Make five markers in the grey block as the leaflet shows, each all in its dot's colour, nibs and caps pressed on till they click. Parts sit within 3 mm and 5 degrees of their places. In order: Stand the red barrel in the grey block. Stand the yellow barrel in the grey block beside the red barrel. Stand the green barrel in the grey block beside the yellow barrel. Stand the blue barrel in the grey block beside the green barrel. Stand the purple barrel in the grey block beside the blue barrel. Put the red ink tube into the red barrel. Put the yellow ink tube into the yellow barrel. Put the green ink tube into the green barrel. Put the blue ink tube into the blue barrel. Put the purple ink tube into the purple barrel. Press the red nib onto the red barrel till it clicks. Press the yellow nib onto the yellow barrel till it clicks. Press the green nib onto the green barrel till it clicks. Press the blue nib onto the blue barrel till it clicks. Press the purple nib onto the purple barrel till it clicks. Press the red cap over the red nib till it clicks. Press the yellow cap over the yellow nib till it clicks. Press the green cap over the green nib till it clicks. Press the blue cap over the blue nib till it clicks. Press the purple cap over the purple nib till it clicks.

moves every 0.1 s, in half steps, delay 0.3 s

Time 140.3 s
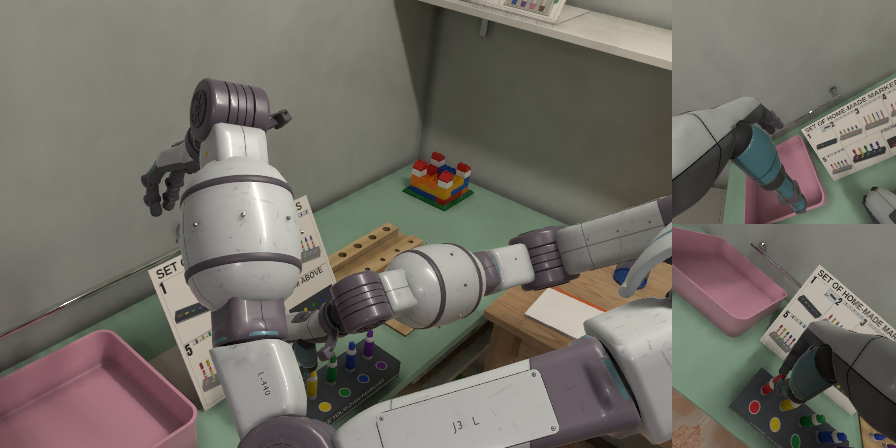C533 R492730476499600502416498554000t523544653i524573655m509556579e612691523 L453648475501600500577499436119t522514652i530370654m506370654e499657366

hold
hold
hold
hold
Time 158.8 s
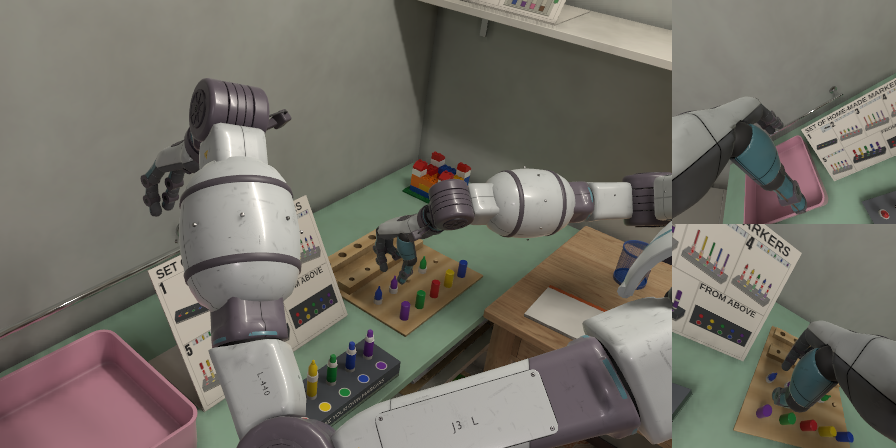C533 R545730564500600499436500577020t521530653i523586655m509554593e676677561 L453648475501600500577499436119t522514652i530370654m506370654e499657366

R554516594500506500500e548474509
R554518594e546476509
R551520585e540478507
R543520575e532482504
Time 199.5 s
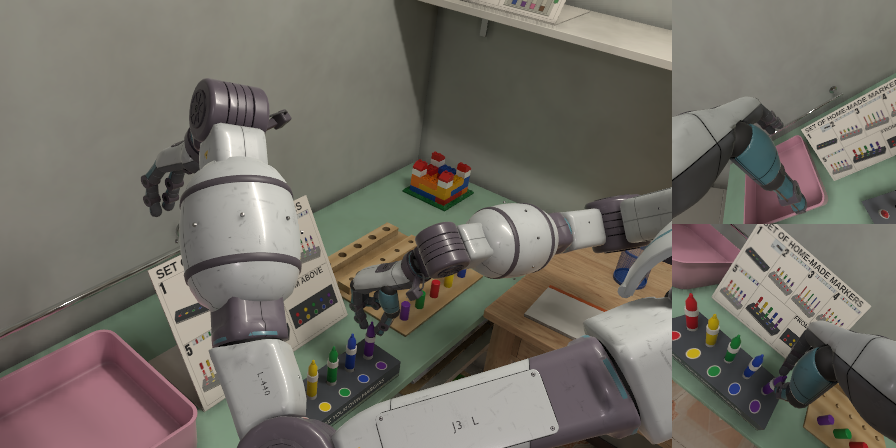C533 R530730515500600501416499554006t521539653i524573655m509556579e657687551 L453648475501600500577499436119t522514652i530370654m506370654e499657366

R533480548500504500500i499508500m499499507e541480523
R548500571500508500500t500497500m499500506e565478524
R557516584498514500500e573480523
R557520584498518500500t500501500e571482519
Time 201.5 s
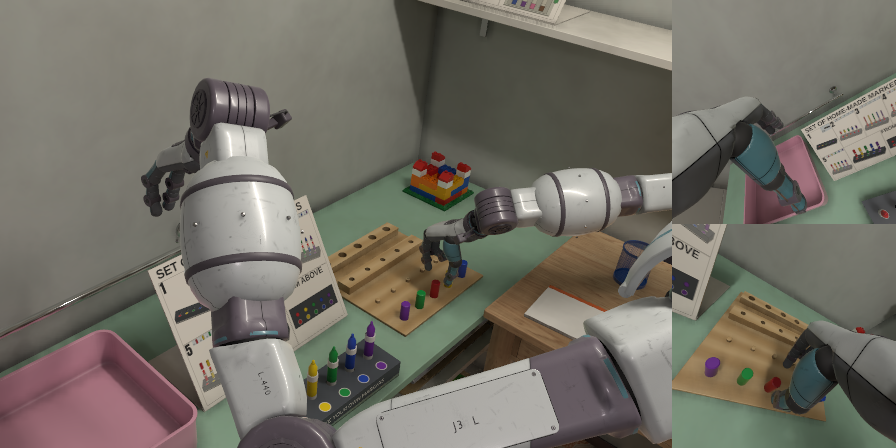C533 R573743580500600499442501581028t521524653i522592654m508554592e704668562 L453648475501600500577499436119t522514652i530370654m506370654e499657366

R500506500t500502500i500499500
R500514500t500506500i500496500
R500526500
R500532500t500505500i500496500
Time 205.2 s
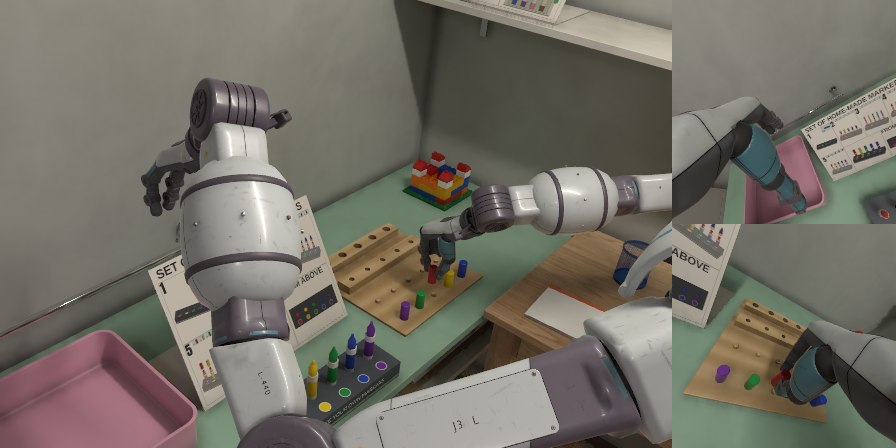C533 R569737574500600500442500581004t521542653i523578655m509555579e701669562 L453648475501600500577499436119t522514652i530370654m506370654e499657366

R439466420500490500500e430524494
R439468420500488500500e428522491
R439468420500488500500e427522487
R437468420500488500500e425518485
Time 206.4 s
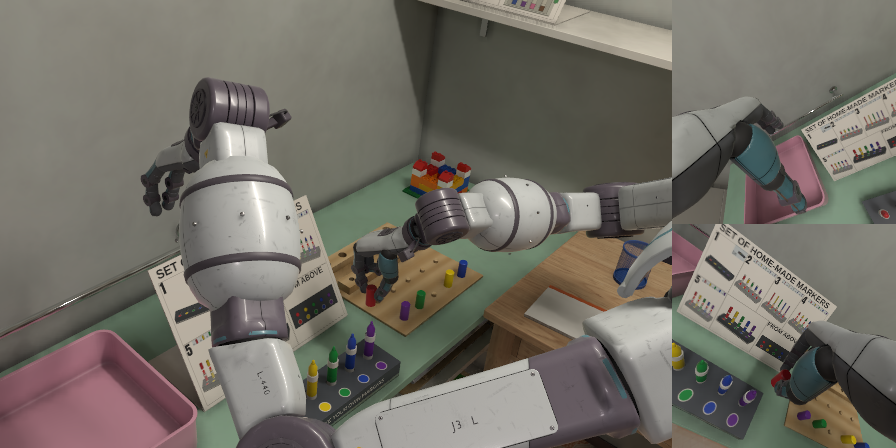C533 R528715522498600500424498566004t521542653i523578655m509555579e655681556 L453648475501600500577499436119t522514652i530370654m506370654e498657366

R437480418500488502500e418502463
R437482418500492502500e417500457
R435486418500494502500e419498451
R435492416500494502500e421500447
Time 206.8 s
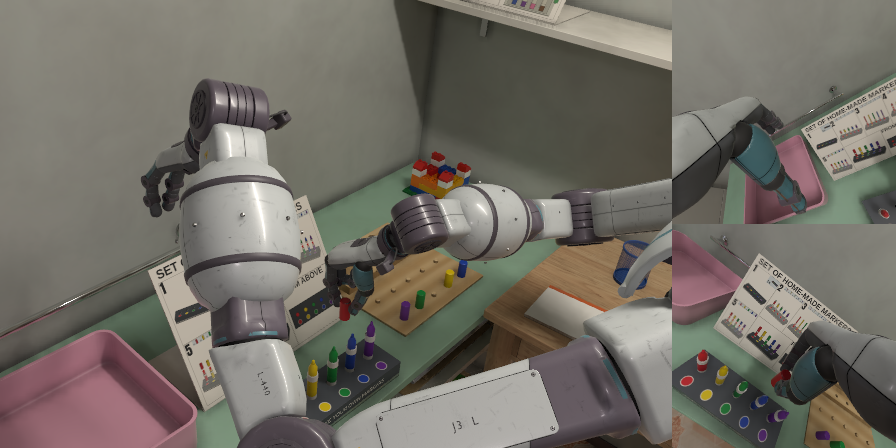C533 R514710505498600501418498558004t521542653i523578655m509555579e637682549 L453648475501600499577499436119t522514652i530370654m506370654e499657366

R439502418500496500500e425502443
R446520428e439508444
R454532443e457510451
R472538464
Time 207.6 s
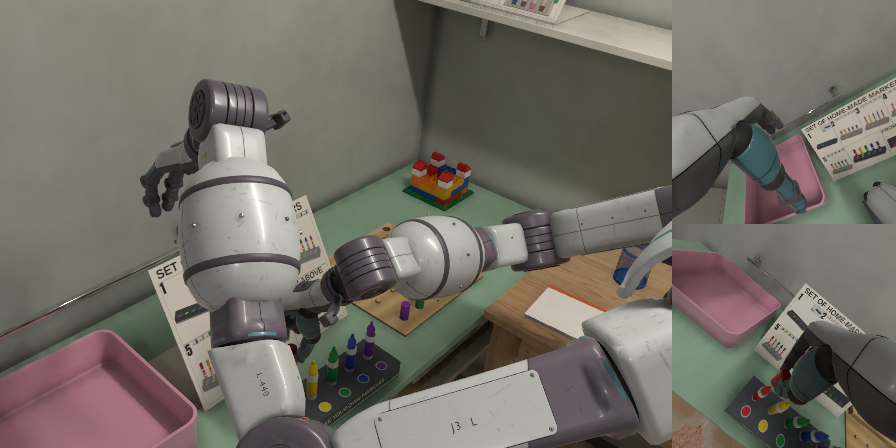C533 R492714475498600501416498554004t521542653i523578655m509555579e608684528 L452648475501600500577499436119t522514652i530370654m506370654e498657366

hold
R502506500
R502512500
R502520500
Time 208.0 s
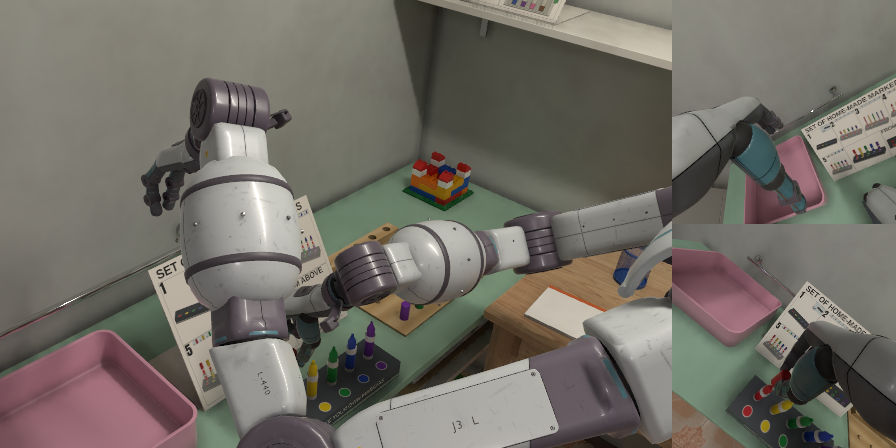C533 R492716476498600501416498554004t521542653i523578655m509555579e609685527 L453648475501600500577499436119t522514652i530370654m506370654e498657366

R502526500
R502530500
R500530500
R500526500e506504500
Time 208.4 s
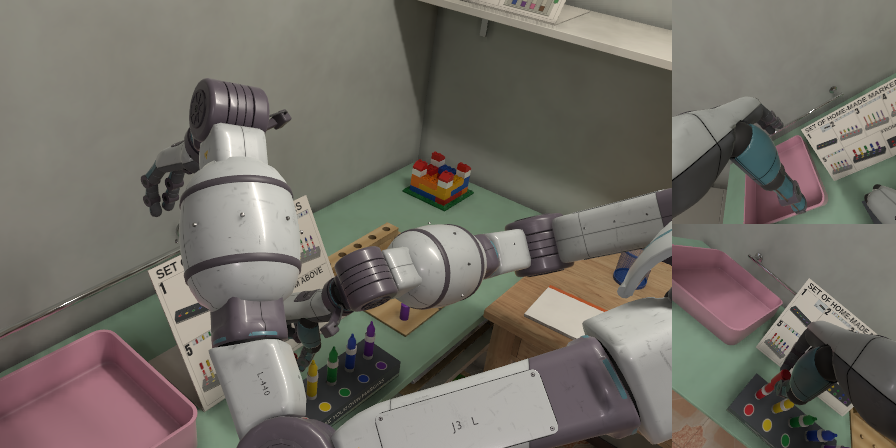C533 R492719475498600501416498554004t521542653i523578655m509555579e610686527 L453648475501600500577499436119t522514652i530370654m506370654e499657366

R500522500t501508498i501490497m500501500
R500518500
R500516498
R500508500
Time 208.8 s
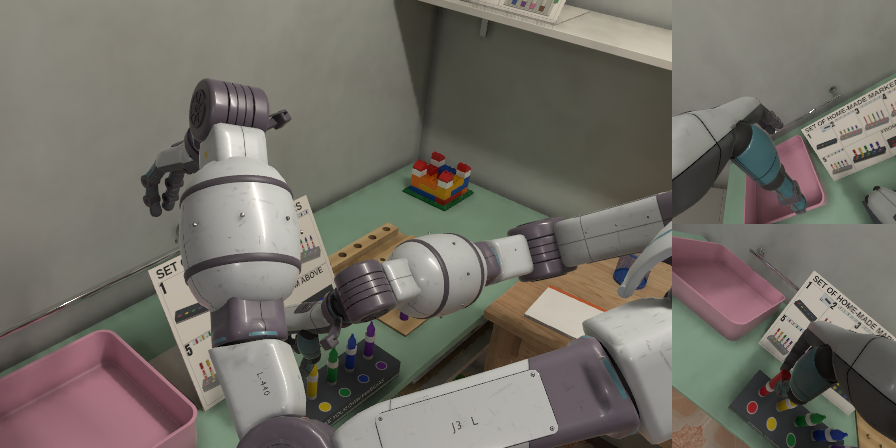C533 R492725476498600501416498554004t521542653i523578655m509555579e612688526 L453648475501600500577499436119t522514652i530370654m506370654e498657366

hold
R500502500
hold
Rt502512496i502488496m500500501
Rt503523492i504478492m500499502
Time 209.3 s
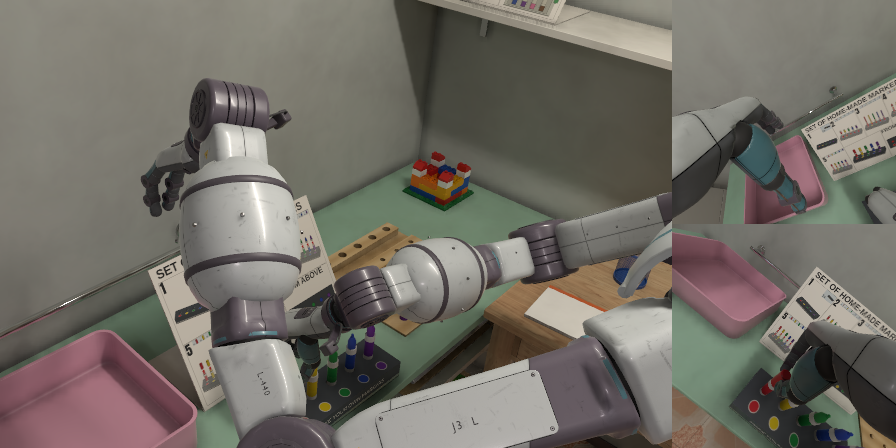C533 R492728476498600501416498554005t521541653i523578655m509556579e612689526 L453648475501600500577499436119t522514652i530370654m506370654e499657366

R500504500t505534486i506467486
R500508500m501500500
R500512500m500501499
R500518500t505533486i505467485
R502522502m500500499
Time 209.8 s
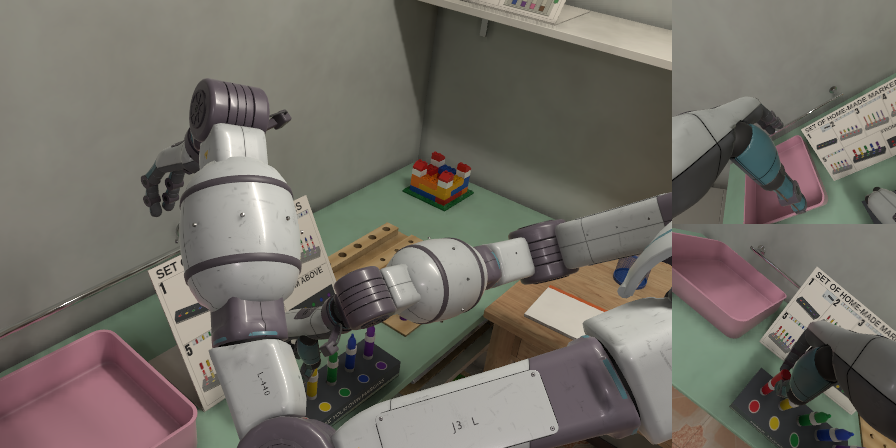C533 R492728475498600501416498554003t521543653i524577654m509555580e612689525 L453648475501600500577499436119t522514652i530370654m506370654e499657366

R502526502
R502526502
R500524500
hold
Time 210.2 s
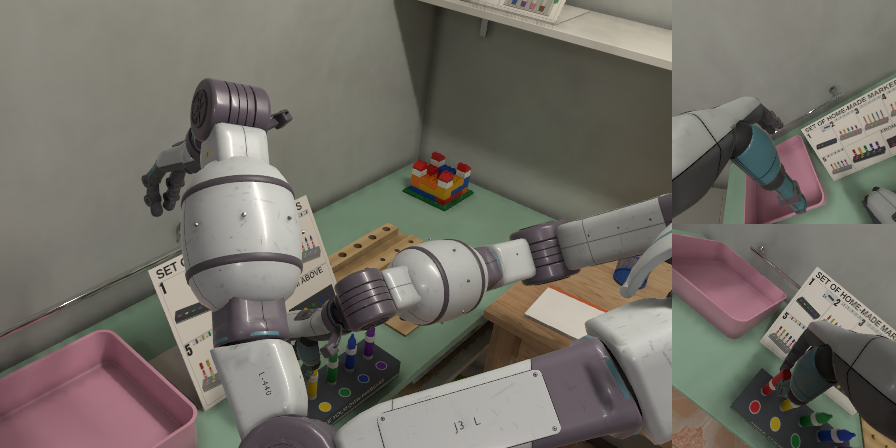C533 R492729475497600501416497554003t520543652i524577654m509556579e613690525 L453648475501600500577499436119t522514652i530370654m506370654e499657366

R502524502
hold
Rt505532487i505470488
R500516502t505528489i505474490
R500506500t505525491i500476491
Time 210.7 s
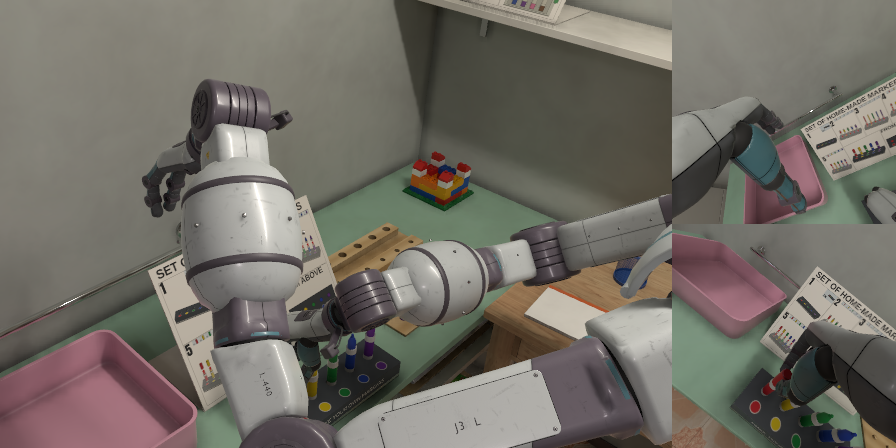C533 R492729475497600501416497554003t520543653i524576654m509556579e613690525 L453648475501600500577499436119t522514652i530370654m506370654e499657366

R498488500t511519494i493481493m500500499
R500486500t513516495i497483494
R502486500e496490506
R502488500i503482494e496490506
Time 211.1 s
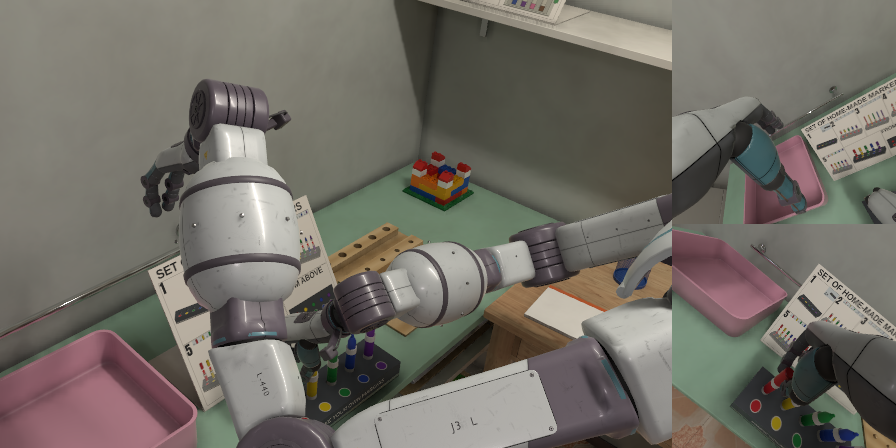C533 R492730476498600501416498554001t513544652i527576654m509556579e613691525 L452648475501600500577499436119t522514652i530370654m506370654e498657366

hold
Rt503520494
hold
hold
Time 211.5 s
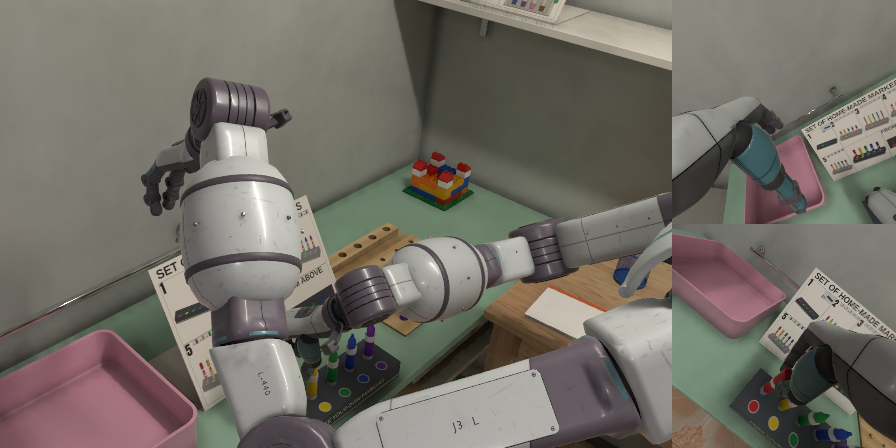C533 R492727476498600501416498554004t521542653i523577655m509556578e612689526 L453648475501600500577499436119t522514652i530370654m506370654e498657366

R500500500
hold
R500506500
R500516500
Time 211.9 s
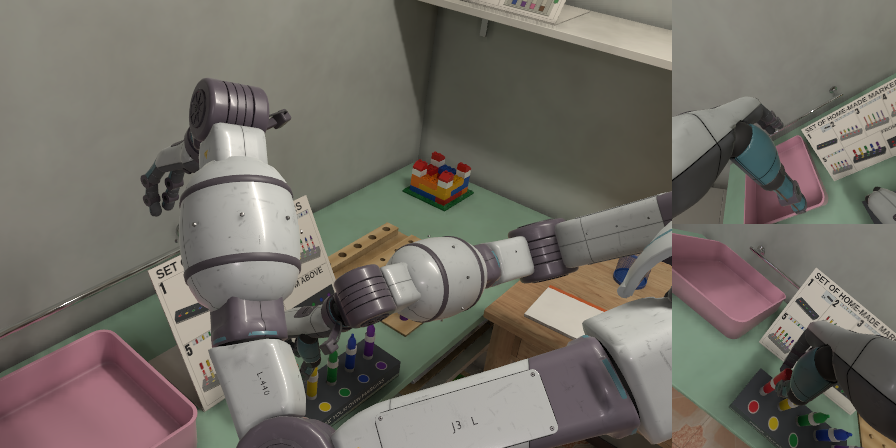C533 R492727476498600501416498554004t520542653i524577655m509556578e612689526 L453648475501600500577499436119t522514652i530370654m506370654e498657366

R500516500
R500508500t502519494
hold
hold
hold
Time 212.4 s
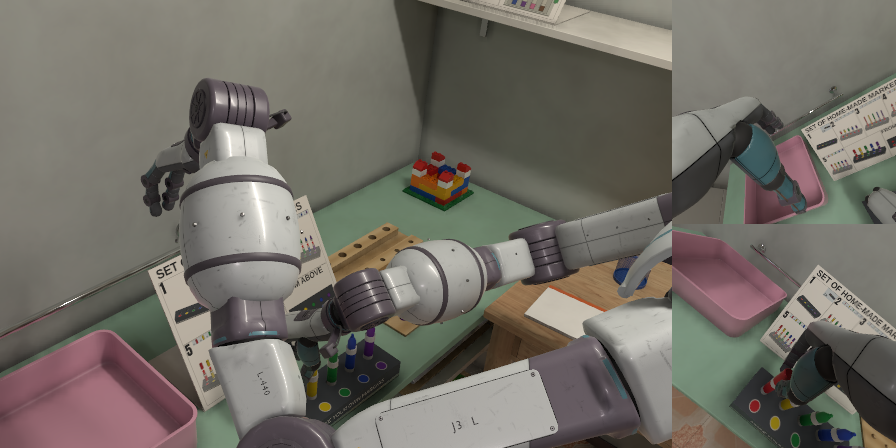C533 R492730476498600501416498554004t520542653i524577655m509556578e613690525 L453648475501600500577499436119t522514652i530370654m506370654e499657366

hold
Rt503511497i502488497
R500502500t500502500i500498500
Rt500499500i500501500
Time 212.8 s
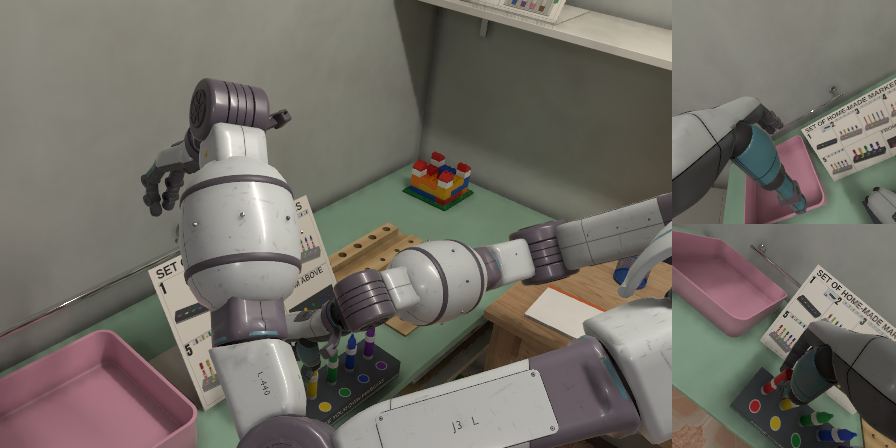C533 R492730476498600501416498554003t518543653i524577655m509556578e613690525 L453648475501600500577499436119t522514652i530370654m506370654e499657366

hold
Rt501500499i500500499
Rt501499500i500501500
R500498500t500496500i499504500
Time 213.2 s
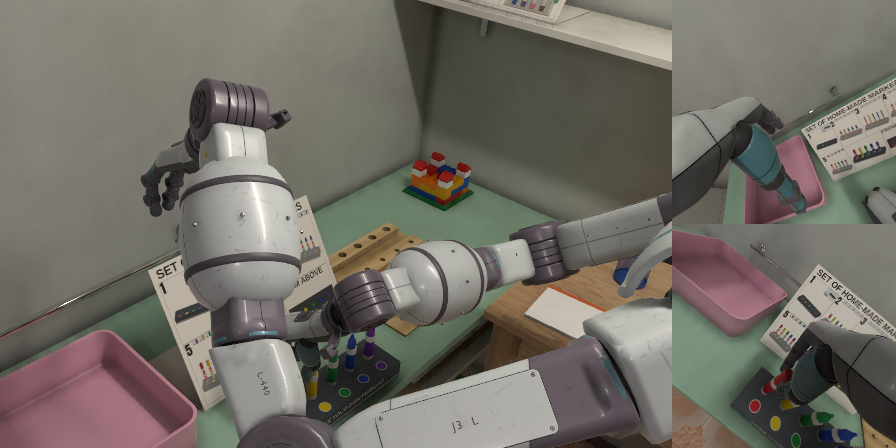C533 R492730476498600501416498554006t517541653i524579655m509556578e613690525 L453648475501600500577499436119t522514652i530370654m506370654e499657366

R500496500t502490500i499508500m500499506
R500486500t503488500i499510499m500498509
R502472500t503488500i499510499m500499511
R504452504i499505500m499500508
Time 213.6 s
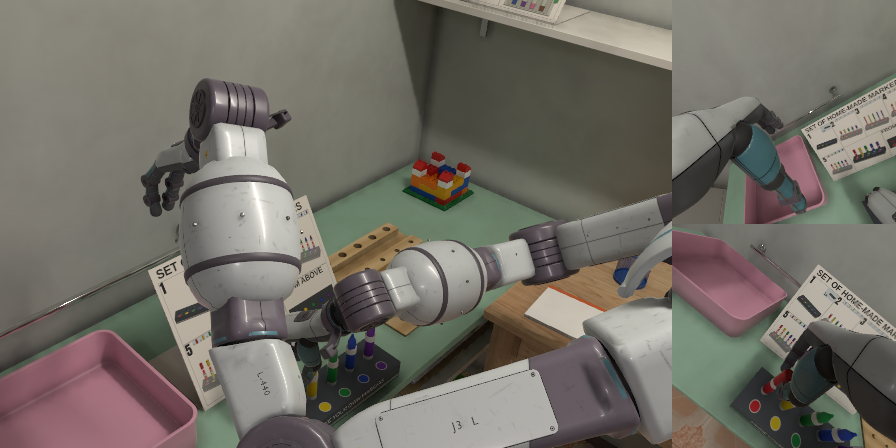C533 R492730476498600501416498554010t517538653i523582655m509556578e613690525 L453648475501600500577499436119t522514652i530370654m506370654e499657366

R511442517m499501505e498478524
R533454542500502500500m500500503e523480544
R554472570m500500502e553490555
R565488582500504500500e568496558
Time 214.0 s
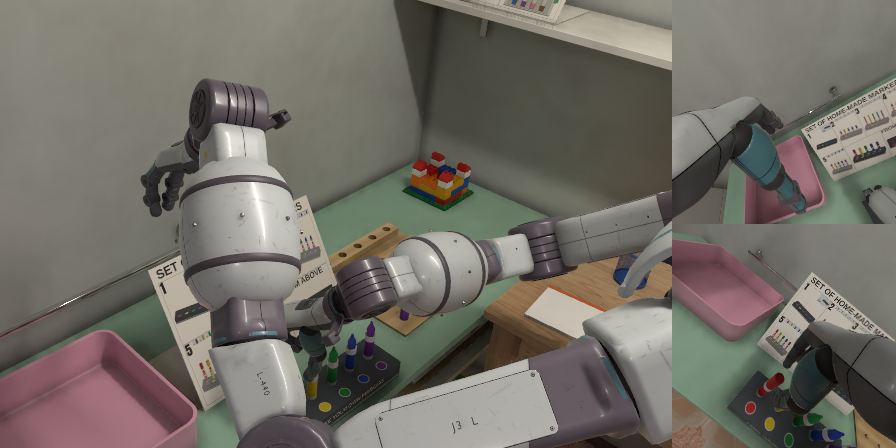C533 R493722476497600501416497554027t521525653i522592654m509554590e612688526 L453648475501600500577499436119t522514652i530370654m506370654e499657366

R565496584500506498500e573496555
R565504582500508498500e575496551
R563506582500510498500e577496547
R565510582500510498500e579496543
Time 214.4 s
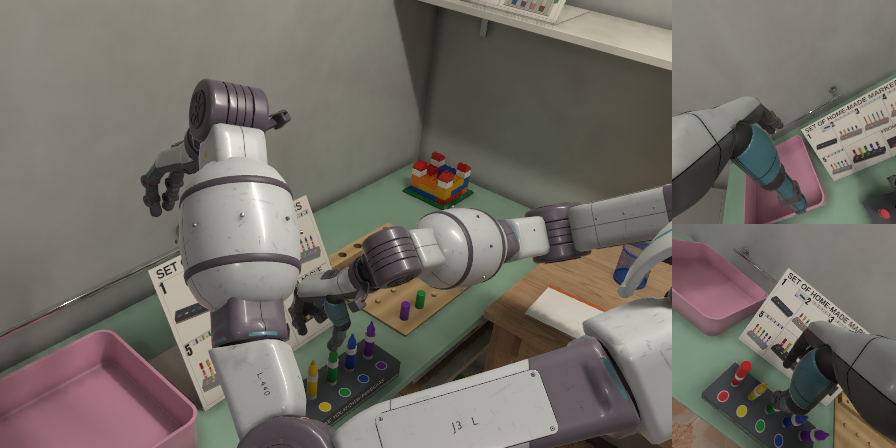C533 R505716491497600501417497556028t521524653i522592655m508554593e622685537 L453648475501600500577499436119t522514652i530370654m506370654e499657366

R563508582500510498500e580492541
R565510582500512498500e578490537
R565512582500512498500e580488533
R563512582498512498500e580486531
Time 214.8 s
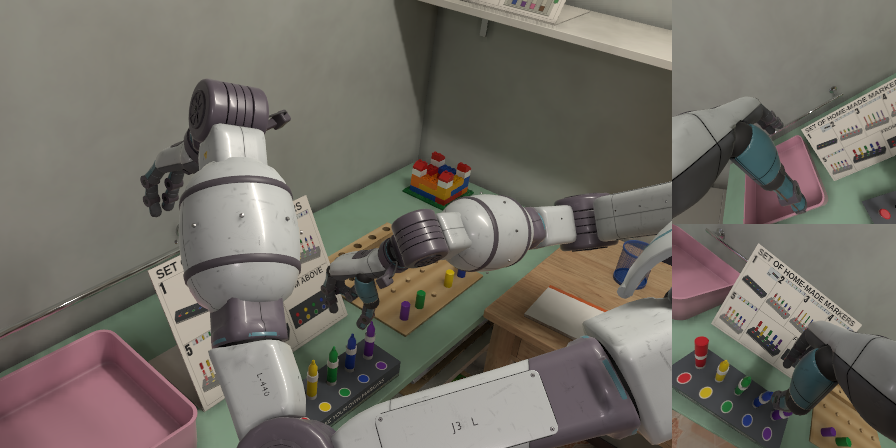C533 R519717509497600501421497562028t521524653i522592655m508554593e639685548 L453648475501600500577499436119t522514652i530370654m506370654e499657366

R563512582498512498500e578484529
R565516582500512498500e579482525
R563514582500512498500e577480523
R563512582500512500500e577476521
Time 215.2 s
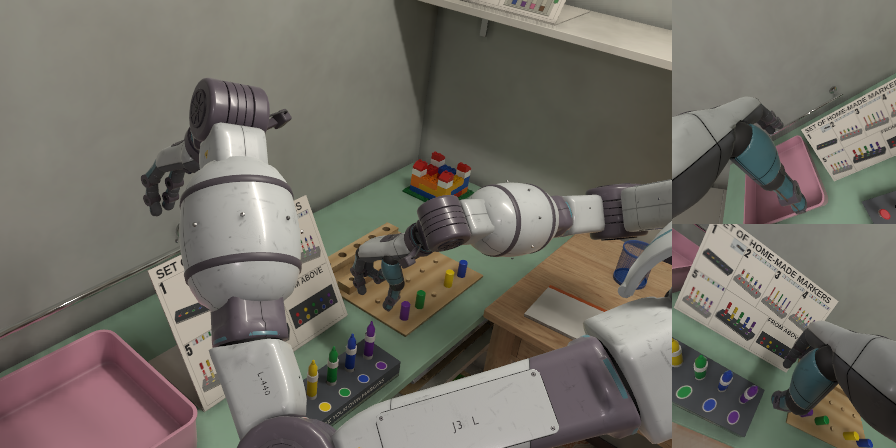C533 R533720527498600500427499568028t521524653i522592655m508554593e657682555 L453648475501600500577499436119t522514652i530370654m506370654e499657366

R565516580500512500500e577474517
R563516580500512498500e573472515
R563516582500510498500e571470513
R565520582500508498500e571470513
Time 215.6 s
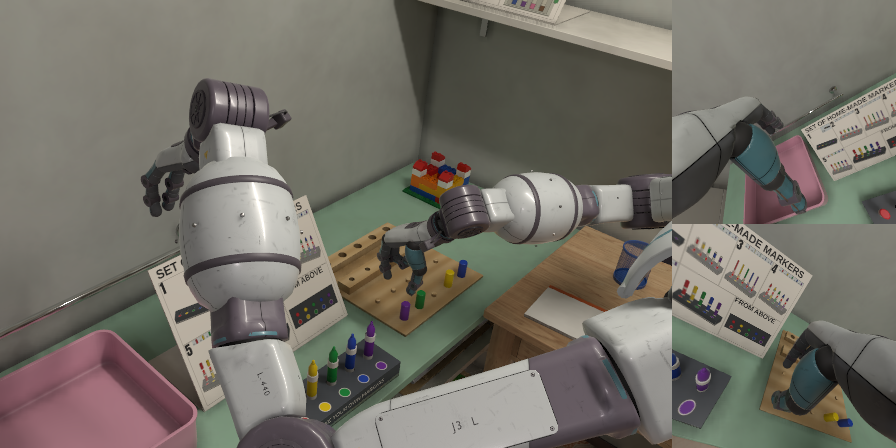C533 R547723545499600500434499575028t521524653i522592655m508554593e674678560 L453648475501600500577499436119t522514652i530370654m506370654e499657366

R563522580500508500500e569468510
R561520580500508500500
R563522580
R565528580500502500500
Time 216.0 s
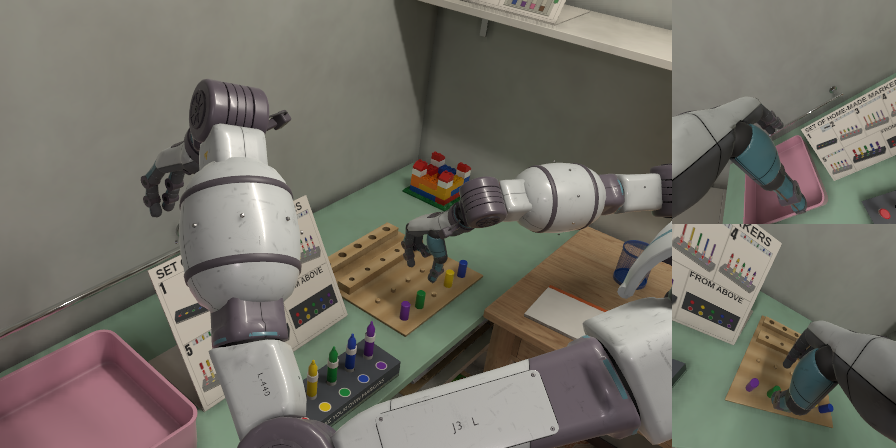C533 R561727563500600500439500579028t521524653i522592655m508554593e691671563 L453649475501600500577499436119t522514652i530370654m506370654e499657366

R561530578500502500500
R554536570e544470501
R545542555
R528540534
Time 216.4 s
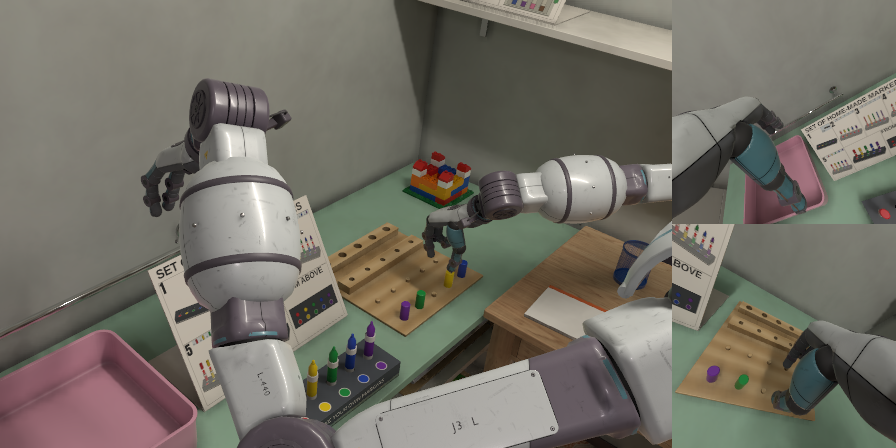C533 R575732581500600500442500581028t521524653i522592655m508554593e705664564 L453648475501600500577499436119t522514652i530370654m506370654e499657366

R511536513
R500520502
hold
hold
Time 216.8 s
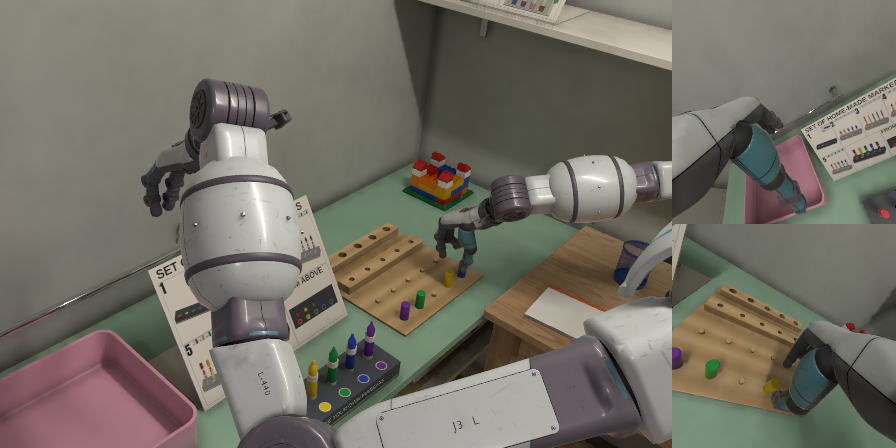C533 R583741591500600500442500581028t521524653i522592655m508554593e712660564 L453648475501600500577499436119t522514652i530370654m506370654e499657366

hold
R502506500t501501500i500498500
R500514500t501504500i501495500
R500524500
R500530500t500504500i500495500
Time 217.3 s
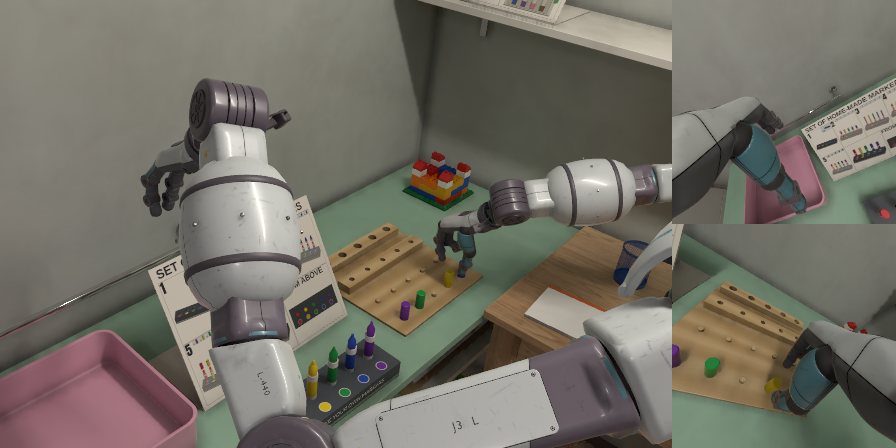C533 R583742591500600500442500582028t521524653i522592655m508554593e712661563 L453648475501600500577499436119t522514652i530370654m506370654e499657366

R500530500t500503500i500495500
R500526500t500503500i500495500
R500518500t500503500i501495500
R500510500t500503500i501495500
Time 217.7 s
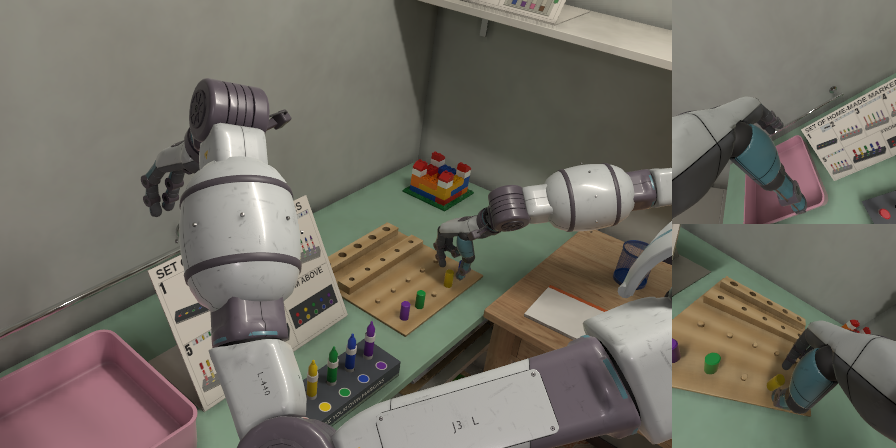C533 R583747591500600500442500582022t522528653i523588655m508554593e712663562 L453648475501600500577499436119t522514652i530370654m506370654e499657366

Rt500503500i501495500
Rt500503500i500495500
Rt500503500i500495500
Rt499504500i500495500
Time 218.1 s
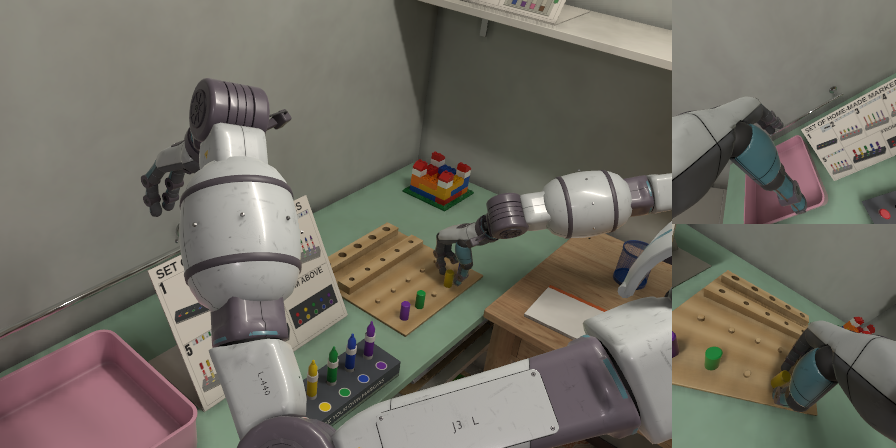C533 R583751591500600500442500582016t522531653i523582655m508554593e711665562 L453648475501600500577499436119t522514652i530370654m506370654e499657366

Rt500504500i501495500
R500498500t500504500i501495500
R500492500t500501500i500498499
R500482500t501505499i501495498m500500498
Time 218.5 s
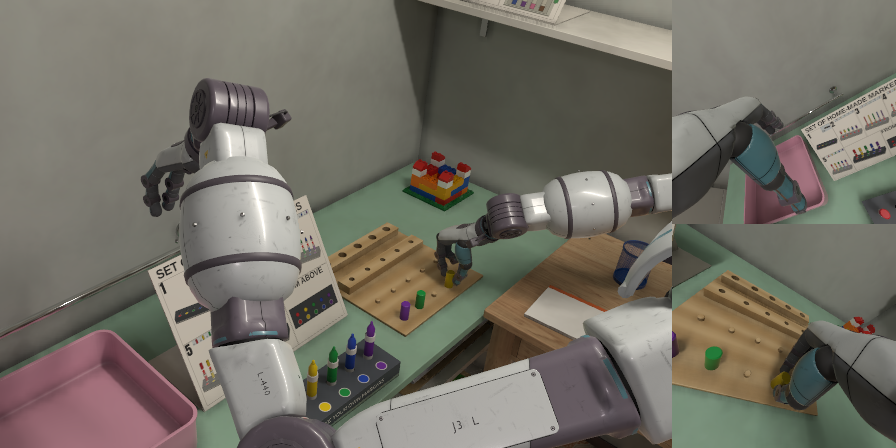C533 R583751591500600500442500582009t522535653i524575655m508554593e711665562 L453648475501600500577499436119t522514652i530370654m506370654e499657366

R500472500t501508498i501492497m500499496
R500466500t501509498e503480510
R500470500t501509498i501491498m500500496
R500476500m500500496
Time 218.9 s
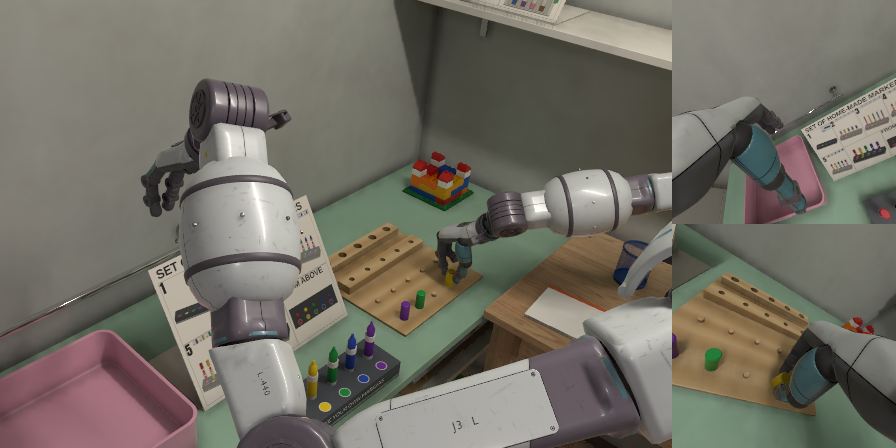C533 R583750591500600500442500582008t521536653i524574655m508554592e711665562 L453648475501600500577499436119t522514652i530370654m506370654e499657366

R498484500m500500496
Rt501509498m500500496
hold
Rm500500496
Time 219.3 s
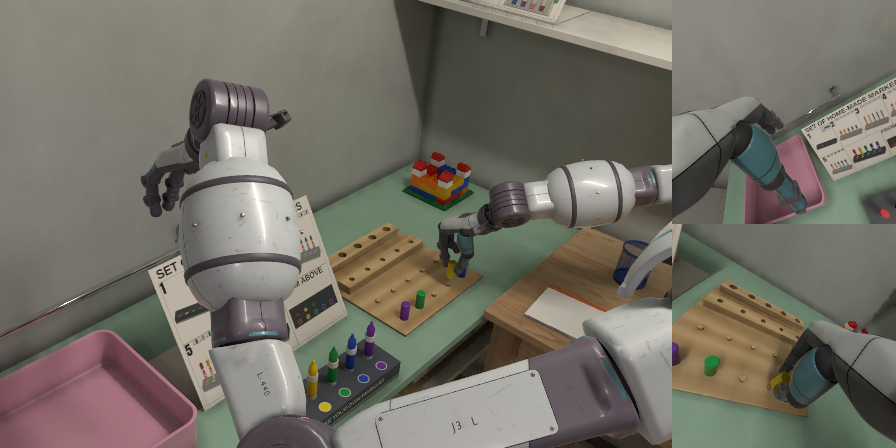C533 R583743591500600500442500582006t521537653i524573655m508554587e712661563 L453648475501600500577499436119t522514652i530370654m506370654e498657366

R500498500
R494490494m500501497
R487478483
R470470462
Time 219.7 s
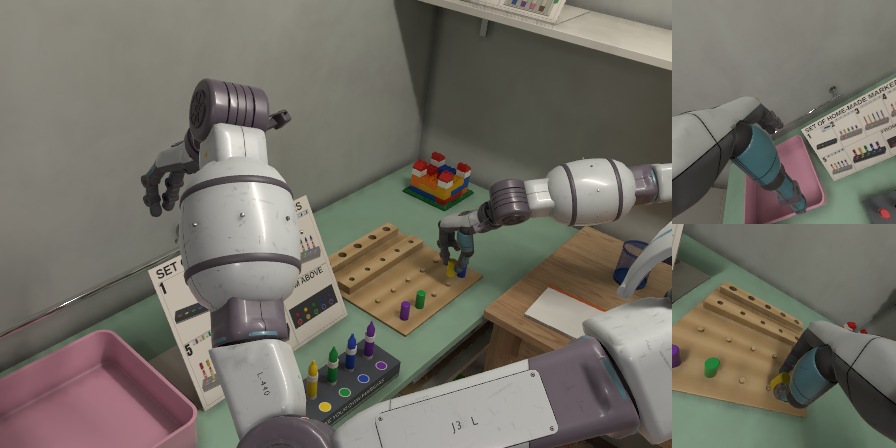C533 R583742591500600500442500582006t521536653i524573655m509554583e712661564 L453648475501600500577499436119t522514652i530370654m506370654e498657366

R455466445m500501498
R446464432500498500500
R441464424500494500500e448522503
R437468420500492500500e440524502
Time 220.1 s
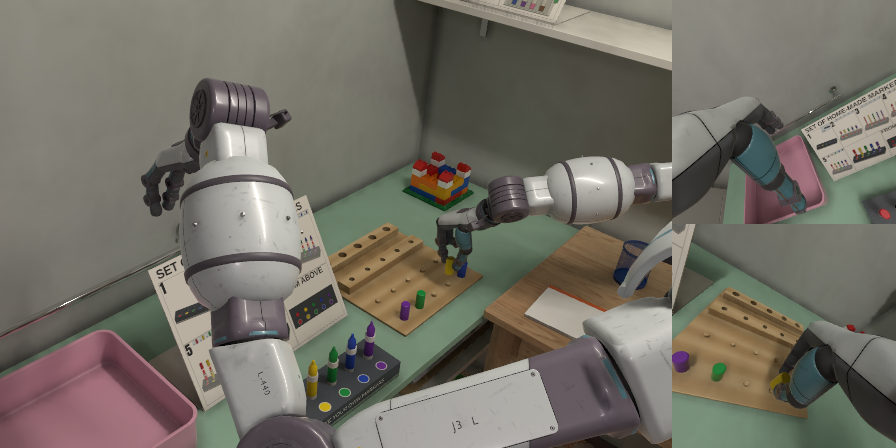C533 R580738587500600500442500582007t521536653i524573655m509555580e710662564 L453648475501600500577499436119t522514652i530370654m506370654e498657366

R437468422500492500500e436528498
R437470422500490498500e434528496
R437470422500488500500e432524494
R437472420498488500500e430524494
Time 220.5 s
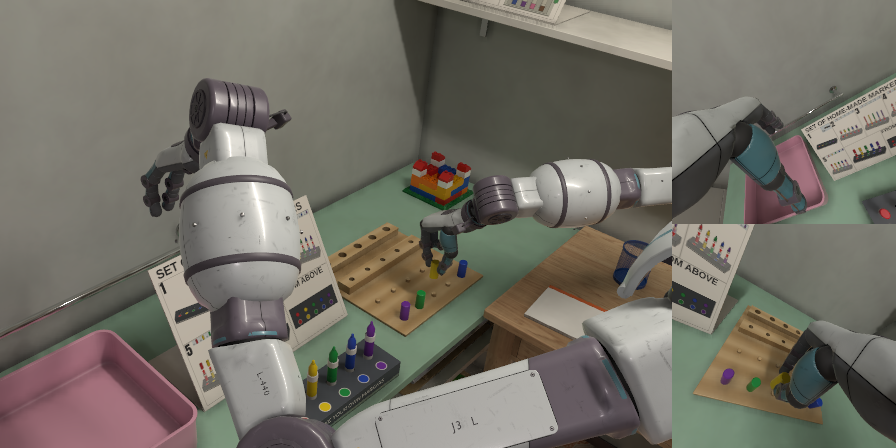C533 R567730571499600500439500580007t521536653i524573655m509556578e700667564 L453648475501600500577499436119t522514652i530370654m506370654e498657366

R437472420498486500500e428524491
R437474420500486500500e427522489
R437472422500486500500e425518487
R437474420498486500500e423516485
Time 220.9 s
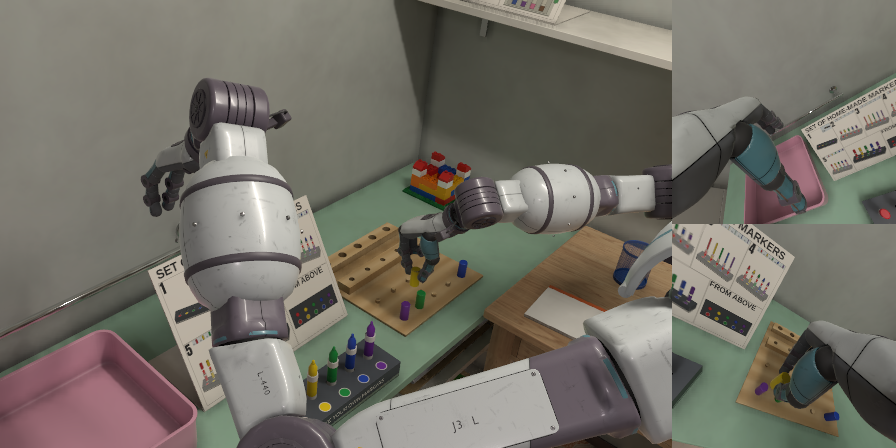C533 R553724554500600500433500574007t521536653i524573655m509556578e685673563 L453648475501600500577499436119t522514652i530370654m506370654e499657366

R437476420498486500500e421516483
R437478420500486500500e419514481
R437476420500486500500e417512477
R437478420500488502500e416510473
